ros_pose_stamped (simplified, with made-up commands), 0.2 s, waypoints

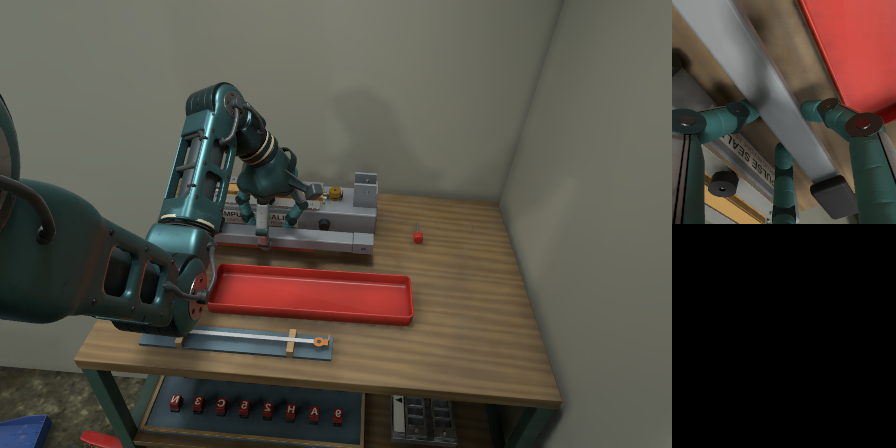R 532 -109 50, -4 3 -100, -43 90 5, 43, tips 0 -31 152, 22 13 155, -28 16 153. Base. Camera -88 -205 574, 78 -3 -63, 0 -100 4
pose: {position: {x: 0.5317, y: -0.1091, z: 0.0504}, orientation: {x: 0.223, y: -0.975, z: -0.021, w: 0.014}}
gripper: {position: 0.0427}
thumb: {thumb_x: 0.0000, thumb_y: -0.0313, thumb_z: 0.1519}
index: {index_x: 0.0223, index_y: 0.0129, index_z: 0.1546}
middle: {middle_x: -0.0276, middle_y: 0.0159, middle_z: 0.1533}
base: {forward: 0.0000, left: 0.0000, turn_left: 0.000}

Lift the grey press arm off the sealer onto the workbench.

pose: {position: {x: 0.5317, y: -0.1092, z: 0.0383}, orientation: {x: 0.222, y: -0.975, z: -0.021, w: 0.014}}
gripper: {position: 0.0278}
thumb: {thumb_x: 0.0000, thumb_y: -0.0258, thumb_z: 0.1501}
index: {index_x: 0.0039, index_y: 0.0022, index_z: 0.1462}
middle: {middle_x: -0.0212, middle_y: 0.0123, middle_z: 0.1514}
base: {forward: -0.0001, left: 0.0000, turn_left: 0.000}
